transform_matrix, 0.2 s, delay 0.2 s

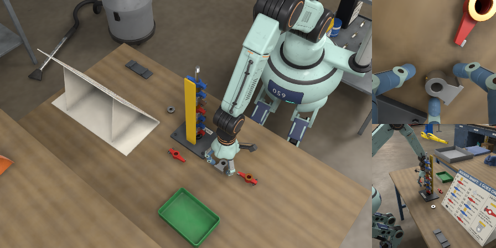R 442 -54 19, 0 0 -100, 99 -12 0, 57, tips 0 -36 146, 32 19 147, -32 19 147. Base. Camera 1076 217 1171, -49 -33 -80, -53 85 -2
matrix: 0.123 0.992 0.003 0.442 0.992 -0.123 0.001 -0.054 0.002 0.002 -1.000 0.019; gripper: 0.057; thumb: 0.000 -0.036 0.146; index: 0.032 0.019 0.147; middle: -0.032 0.019 0.147
base: 0.000 0.000 0.000

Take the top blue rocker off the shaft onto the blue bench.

matrix: 0.123 0.992 0.002 0.423 0.992 -0.123 0.001 -0.059 0.001 0.002 -1.000 0.087; gripper: 0.097; thumb: 0.000 -0.056 0.146; index: 0.049 0.028 0.147; middle: -0.049 0.029 0.146
